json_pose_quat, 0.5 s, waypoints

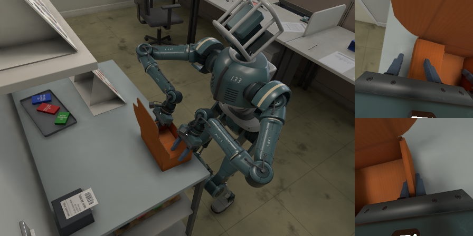R 418 -123 24, 51 -5 -86, -9 -100 0, 9. L 435 105 96, 53 -4 -84, -7 -100 0, 52. Base. Camera 877 647 983, -44 -57 -70, -82 56 7
{"right": {"position": [0.418, -0.123, 0.024], "rotation": [0.014, 0.963, -0.042, 0.266], "gripper": 0.009}, "left": {"position": [0.435, 0.105, 0.096], "rotation": [0.010, 0.960, -0.036, 0.278], "gripper": 0.052}, "base": [0.000, 0.000, 0.000]}

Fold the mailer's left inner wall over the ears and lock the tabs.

{"right": {"position": [0.420, -0.122, 0.019], "rotation": [0.012, 0.960, -0.042, 0.277], "gripper": 0.008}, "left": {"position": [0.435, 0.105, 0.066], "rotation": [0.013, 0.960, -0.037, 0.277], "gripper": 0.085}, "base": [-0.001, 0.000, 0.000]}
